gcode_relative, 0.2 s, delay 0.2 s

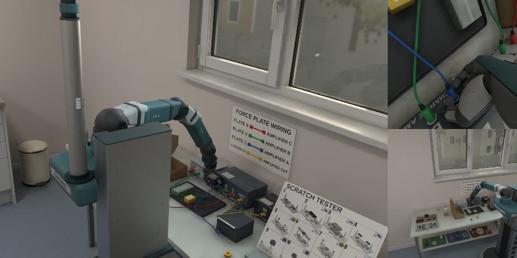R 164 -643 33, -53 -41 -74, 82 -1 -57, 10, tips 17 29 107, 18 64 108, 7 44 64. Base. Camera -1092 573 1012, 72 -59 -36, -62 -78 6

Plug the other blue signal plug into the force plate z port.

G91 G1 X5.4 Y6.1 Z11.5 A0.0 B0.0 C0.4 S11.3
M100 (thumb) -0.1 -1.0 -0.2
M100 (middle) 0.0 0.1 2.6
